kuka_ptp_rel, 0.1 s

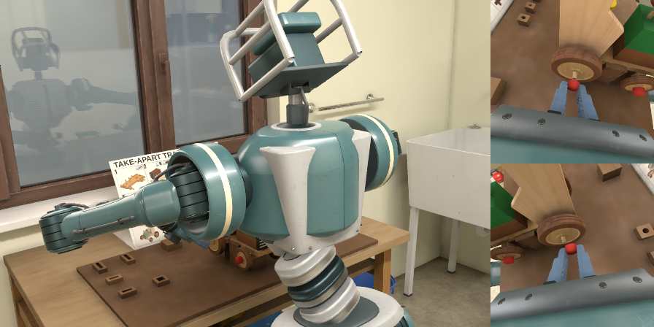R joints 71 62 -90 97 122 -55 -67, 447 -197 83, -1 69 -73, 99 -7 -8, 18. L joints 68 40 -88 102 98 -43 -39, 435 7 76, 1 -71 -71, -100 -1 0, 19. Torso joints 350. Base. Camera -709 647 640, 79 -56 -25, -58 -81 -4

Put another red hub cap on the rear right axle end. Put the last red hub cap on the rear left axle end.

R: PTP_REL {A1 -0.62, A2 0.21, A3 0.25, A4 0.40, A5 0.07, A6 0.39, A7 -1.85}
R: GRIP(0.0)
L: GRIP(0.0)
